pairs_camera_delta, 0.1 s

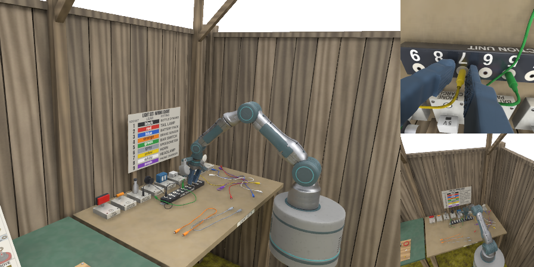R -61 299 1877, -20 89 40, -76 12 -64, 20. Base. Camera 1619, 5 -97 -23

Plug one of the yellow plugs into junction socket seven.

position x=+1 y=+0 z=+0 grip=-20 | base forward=+0 left=+0 turn_left=+0.0
